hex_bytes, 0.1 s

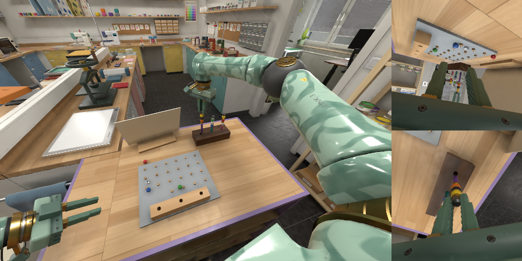R 31 346 556, 1 100 4, -82 -2 57, 13. L -312 440 154, 63 57 53, -64 0 77, 30. Base. Head -25 41. Camera 552, 0 65 76, 100 0 0

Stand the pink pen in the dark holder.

80680583E800800800FFF800800800800800800B92800800800800800
